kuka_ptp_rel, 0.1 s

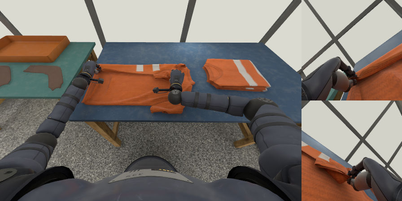R joints 60 35 -91 103 -22 -80 100, 640 -144 840, 69 -14 -71, 70 -12 71, 0, tips 14 39 124, 25 49 125, 6 50 125, -10 43 56, -22 42 51. L joints 28 37 -22 78 6 -15 37, 733 361 833, 71 -1 -71, -71 1 -71, 0, tips 14 -34 125, 23 -47 125, 6 -49 126, -10 -43 56, -22 -42 51. Torso joints 616. Base. Head 0 55. Camera 122 0 1316, 57 0 -82, 0 -100 0

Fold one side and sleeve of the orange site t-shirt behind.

R: SET_thumb({thumb_x -1.6, thumb_y -16.5, thumb_z 6.0})
R: SET_index({index_x 2.3, index_y 12.6, index_z 3.0})
R: SET_middle({middle_x 0.8, middle_y 11.5, middle_z 3.5})
R: SET_ring({ring_x 0.0, ring_y -0.6, ring_z 3.2})
R: SET_little({little_x 0.0, little_y -0.5, little_z 2.0})
L: PTP_REL {A1 0.01, A2 -0.05, A3 0.01, A4 -0.08, A5 -0.01, A6 0.05, A7 -0.03}
L: SET_thumb({thumb_x -1.6, thumb_y 15.5, thumb_z 6.0})
L: SET_index({index_x 2.1, index_y -12.5, index_z 3.0})
L: SET_middle({middle_x 0.5, middle_y -12.5, middle_z 4.0})
L: SET_ring({ring_x 0.0, ring_y 1.0, ring_z 2.2})
L: SET_little({little_x 0.5, little_y 1.1, little_z 2.6})
